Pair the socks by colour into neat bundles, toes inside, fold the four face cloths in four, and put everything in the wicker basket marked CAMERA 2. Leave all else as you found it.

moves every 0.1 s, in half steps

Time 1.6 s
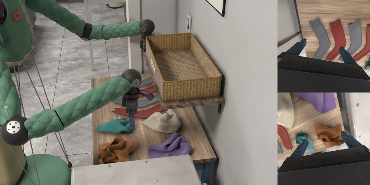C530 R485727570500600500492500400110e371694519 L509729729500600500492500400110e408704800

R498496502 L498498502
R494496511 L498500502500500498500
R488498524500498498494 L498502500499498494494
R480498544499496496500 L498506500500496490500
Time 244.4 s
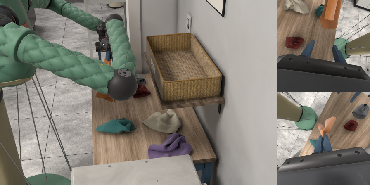C530 R455689655479596518565500576006e474650520 L448718703508571430401500489060e346653817

hold
hold
hold
hold
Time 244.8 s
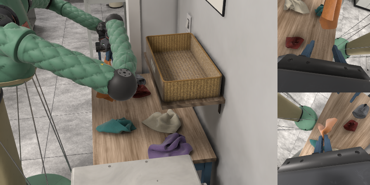C530 R455689655479596518565500576006e474650520 L448718703508571430401500489060e346653817

hold
hold
hold
hold
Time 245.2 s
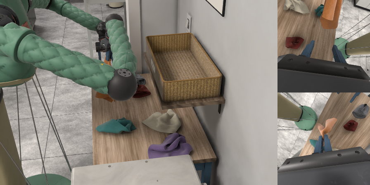C530 R455689655479596518565500576006e474650520 L448718703508571430401500489060e346653817

hold
hold
hold
hold
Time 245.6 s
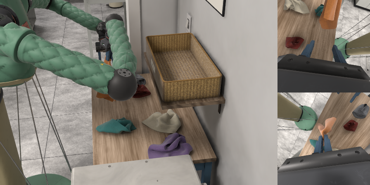C530 R455689655479596518565500576006e474650520 L448718703508571430401500489060e346653817

hold
hold
hold
hold
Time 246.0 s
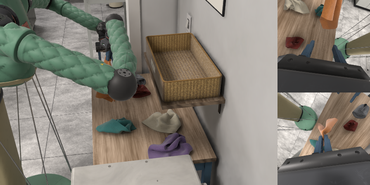C530 R455689655479596518565500576006e474650520 L448718703508571430401500489060e346653817

hold
hold
hold
hold
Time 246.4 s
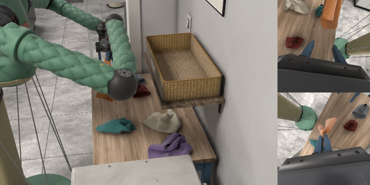C530 R455689655479596518565500576006e474650520 L448718703508571430401500489060e346653817

hold
hold
hold
hold
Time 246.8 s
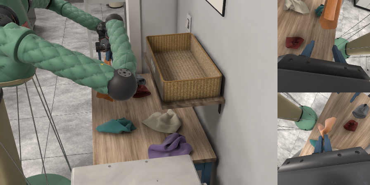C530 R455689655479596518565500576006e474650520 L448718703508571430401500489060e346653817

hold
hold
hold
hold
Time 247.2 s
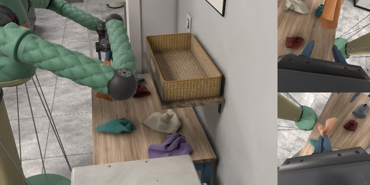C530 R455689655479596518565500576006e474650520 L448718703508571430401500489060e346653817

hold
hold
hold
R500498496500494500500
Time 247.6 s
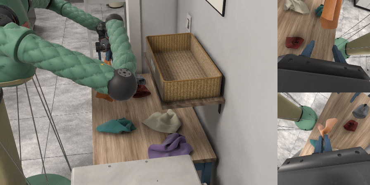C530 R455689655479596518565500576006e474650520 L448718703508571430401500489060e346653817

R502498498498488498500 L498496496500500500497
R504496498498482498500 L500496496
R506496500500478498500 L500496496
R508498500500476498500 L500494496
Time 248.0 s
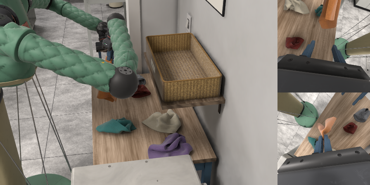C530 R456689656478596515554500584006e475648522 L448718702507571430401500489057e346653816

R508498498500474498500 L500492494500500500496
R508496498500474498500 L502492494
R508496498498474498500 L502492492
R506498498498474498500 L502490492
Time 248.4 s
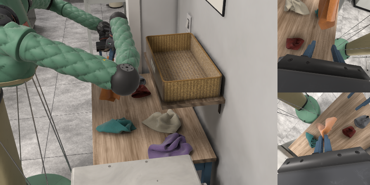C530 R459689656477597509536500593006e477647525 L449716701507570429401500489053e347654816

R506498498500474498500 L500490492500500500497
R506498498500476498500 L500490490500502504500
R506496498500476498500 L500488486498504510500
R506498500500478498500 L502486480494506516500
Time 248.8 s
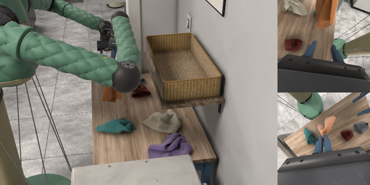C530 R460689656477597505519500598006e478646527 L449715699502570428401494491050e349656815

R508498498500478498500 L504484476494508520500
R506496498500478498500 L506482470494510522500
R506496498500480498500e508486516 L506480462492510522497
R506496500500480498500 L504478456492510522500
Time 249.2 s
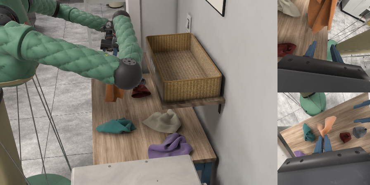C530 R462689656477597501504500600006e479644530 L451711693486565425402478499047e357665811

R506496500500478498500 L504474452494510522500
R504498498500478498500 L506472448494510522500
R504498498500480498500 L506474448492508522500
R504498498500484498500 L506478456494506518500
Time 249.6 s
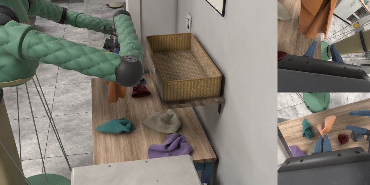C530 R464689656479598497488500599006e480642532 L453706682472557423407463506047e368675804

R502496498500488498500 L504482468496506512500
R500496498500492498500 L498488482
L496494492
hold
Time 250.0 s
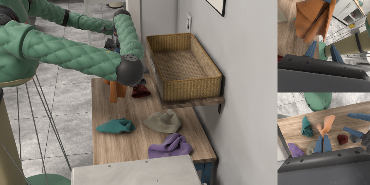C530 R464689656480598496484500599006e480641533 L453705679468555423409459509047e373678801

L498498498
hold
hold
hold
hold
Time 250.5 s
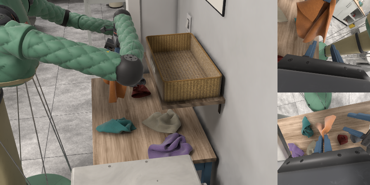C530 R464689656480598496484500599006e480641533 L453705679468555423409459509047e373678801

hold
hold
hold
hold
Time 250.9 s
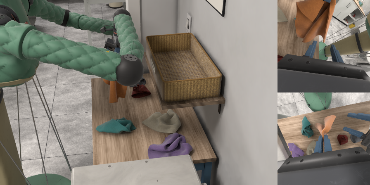C530 R464689656480598496484500599006e480641533 L453705679468555423409460509047e373678801

hold
hold
hold
hold
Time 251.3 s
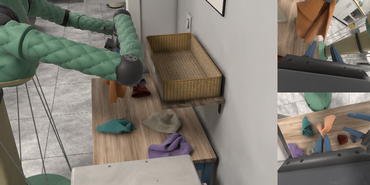C530 R464689656480598496484500599006e480641533 L453705679468555423409459509047e373678801

hold
hold
hold
hold
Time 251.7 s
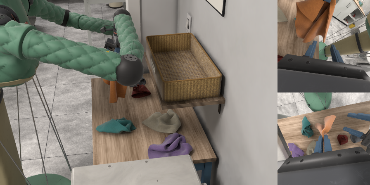C530 R464689656480598496484500599006e480641533 L453705679468555423409459509047e373678801

hold
hold
hold
hold
hold
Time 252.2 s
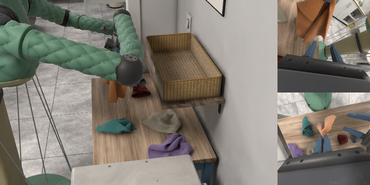C530 R464689656480598496484500599006e480641533 L453705679468555423409459509047e373678801

hold
hold
hold
hold
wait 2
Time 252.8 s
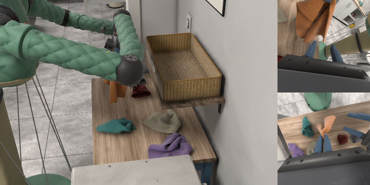C530 R464689656480598496484500599006e480641533 L453705679468555423409459509047e373678801

L494504488500500500497
L488510480
L482518470
L478522464500500500495
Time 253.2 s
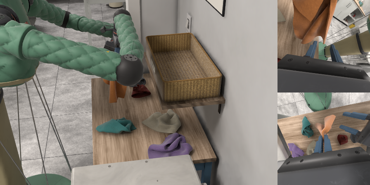C530 R464689656480598496484500599006e480641533 L451708675468555423409459509039e373680800

L478524460
L482522464
L484520468
L486518470500500500496
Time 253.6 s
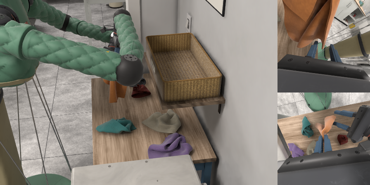C530 R464689656480598496484500599006e480641533 L447713668467555423409459509035e373685797

L488514474
L492508480
L494502490
L496500496
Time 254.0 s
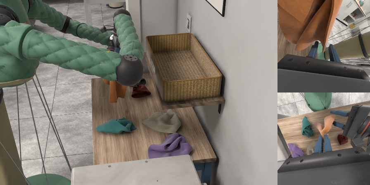C530 R464689656480598496484500599006e480641533 L446715665467555423409459509035e373688795

hold
L498498498502500500486
hold
L498498496
hold
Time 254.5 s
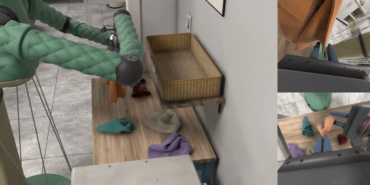C530 R464689656480598496484500599006e480641533 L446715665467555423409459509021e374688795

hold
L498498498500500500488
hold
L498498498500500500495
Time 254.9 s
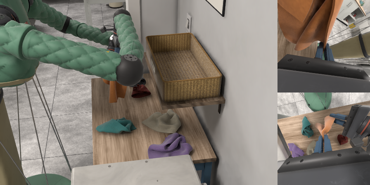C530 R464689656480598496484500599006e480641533 L446716665467555423409459509008e374688795

hold
hold
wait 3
R496496498502506500500 L498492500502498498500
R496494498502512500500 L500488506504498496500
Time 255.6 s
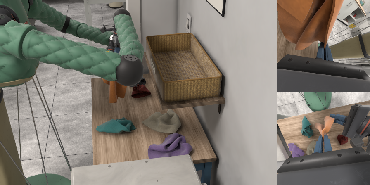C530 R464689657480598497485500599006e480641532 L446715665468556423409459509003e374687795

R494492496500518502500 L500484510508500494500
R492492496500524502500 L502480512510500494500
R490492496500526500500 L502478514510498492500
R490492498500528500500 L502478514510498492500
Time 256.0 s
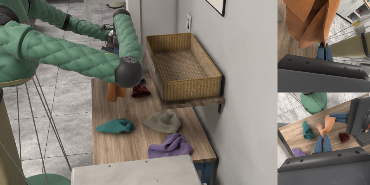C530 R463688656479598500502500600006e479642530 L447712668471562427407463505003e374683798

R492492498500528502500 L500478514510498492500
R492492498500528502500 L502478516510498492500
R492492496502528502490 L502476514510498492500
R492492496502526500500 L502476512510500492500
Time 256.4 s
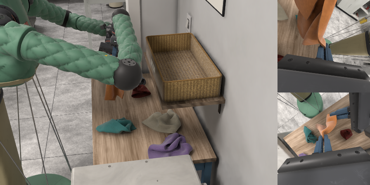C530 R462687656478597505522500597006e478644528 L447707671476568431405468502003e374679800

R492492496500526500500 L502478514512498494500
R492490498500528502500 L502478514510498494500
R494492498500528502500 L502478514510498492500
R492492498500528502500 L502478512510500492500
